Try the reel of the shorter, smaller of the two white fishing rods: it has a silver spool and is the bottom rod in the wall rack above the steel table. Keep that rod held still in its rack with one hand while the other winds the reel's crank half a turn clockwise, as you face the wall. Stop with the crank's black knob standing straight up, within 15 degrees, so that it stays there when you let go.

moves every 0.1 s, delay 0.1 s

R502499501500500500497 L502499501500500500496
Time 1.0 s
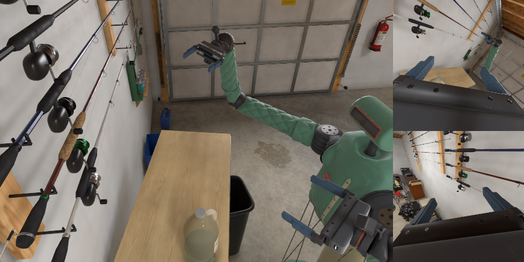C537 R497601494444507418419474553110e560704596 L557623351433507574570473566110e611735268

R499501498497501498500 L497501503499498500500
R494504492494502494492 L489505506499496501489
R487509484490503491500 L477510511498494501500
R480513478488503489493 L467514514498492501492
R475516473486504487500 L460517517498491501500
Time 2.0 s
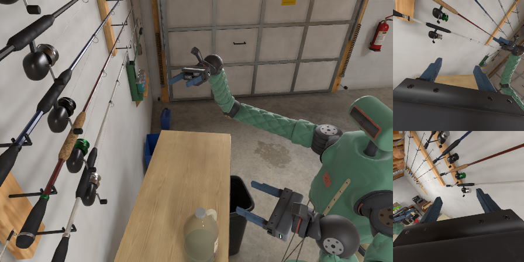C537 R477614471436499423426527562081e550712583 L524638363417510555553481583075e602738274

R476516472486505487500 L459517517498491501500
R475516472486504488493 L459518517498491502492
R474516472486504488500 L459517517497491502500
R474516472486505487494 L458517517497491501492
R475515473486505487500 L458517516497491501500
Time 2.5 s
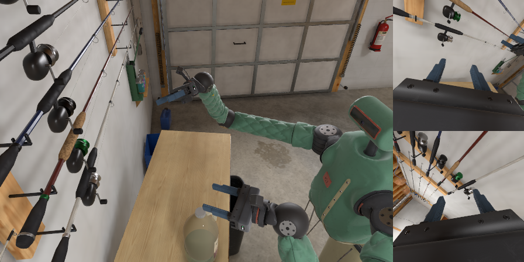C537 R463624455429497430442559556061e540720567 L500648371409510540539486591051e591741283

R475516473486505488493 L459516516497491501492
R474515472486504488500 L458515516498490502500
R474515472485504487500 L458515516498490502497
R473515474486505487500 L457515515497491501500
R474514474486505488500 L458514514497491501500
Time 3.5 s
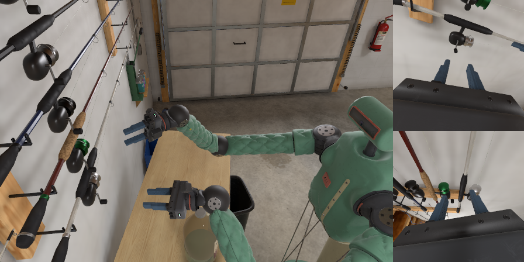C537 R431641424418502442489597520051e529733522 L451666383401509508507496600040e567747310

R480506484489504490500 L470505506498492502500e487491515
R485503488490504491500 L476502506498494501500e495466492
R488501490492503492500 L480499502498495501500e501444477
R489500492493502493500 L484499499498495501500e502443480
R493499496495502496500 L490499498e500462491
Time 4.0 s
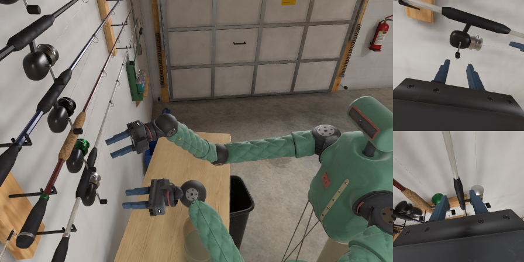C537 R421644416416507446506600503051e528732508 L437669385400507495495500600040e565727305

L496499500500499500500e498486500
R499500503499500500500 Le497499504
R500499503
R502498502500500500500
L502497501
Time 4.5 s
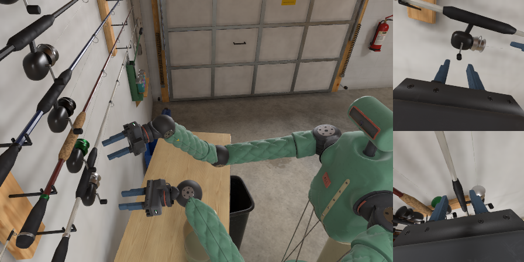C537 R420644416416507447508600500051e528732506 L435669384400507494494500600040e566722304

R503497500
L504495501
L504495502
hold
hold
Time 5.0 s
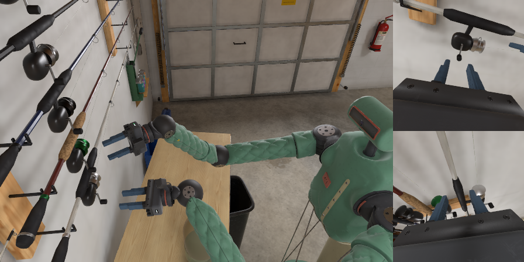C537 R420644415416507447508600501051e528732506 L436668384400507494494500600040e566722304

hold
hold
R493499498500500500495 L493500502500500500494
R483501493500500500488 L484501502500499500487e491497512
R477502490 L477502502e489491514
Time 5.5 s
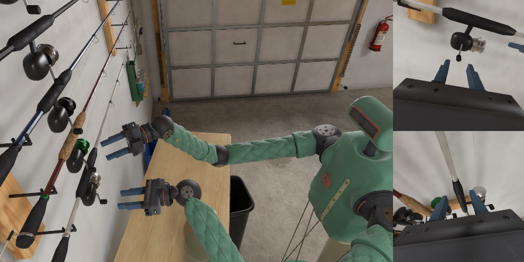C537 R417644414416507447508600501040e527730504 L432669384400507494494500600038e564721305

R476503490500499500500 L476501502e488492516
R480500490 L479500502e489497516
R487499493 L486500502e492499512
R493498496 L492499502
R497498498 L496497501
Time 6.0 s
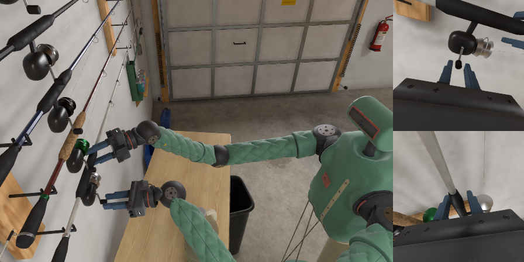C537 R406646408416507446508600501039e527725499 L422671384400507494494500600027e562718309

R499496499 L499496502
L500498502
hold
R501499502
R501499502500500500461 L501498502500500499493
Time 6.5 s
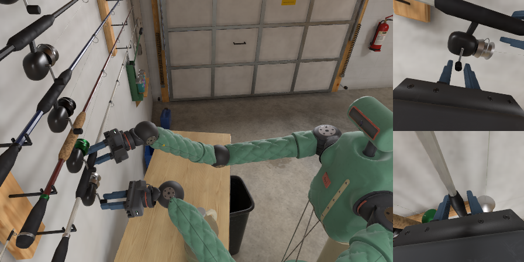C537 R405646407416507446508600501039e527724497 L421670384400507494494500600027e561717310

hold
hold
hold
R502501501
hold
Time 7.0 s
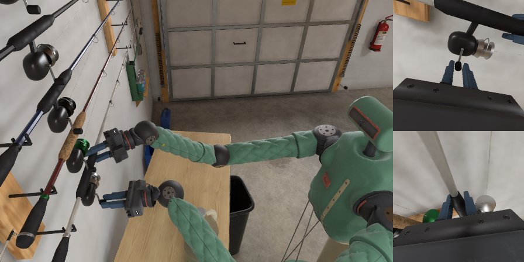C537 R405645407416507446507600501025e527724497 L421670384401508494494500600020e561717310

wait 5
L501499502
hold
hold
hold
L500499501499500501500e497496504
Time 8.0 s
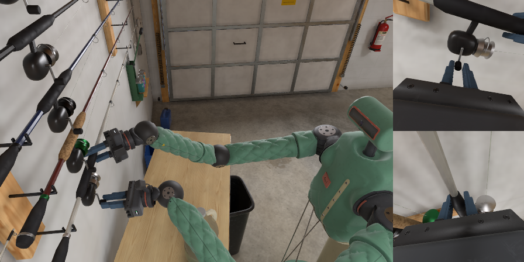C537 R405645407416507446507600501025e527724497 L420671384401508494494500600020e561717310

L499499501499500501497e499490501
L499499501500500501500e498494503
Le496499506
L501499502500500500497
L502497502
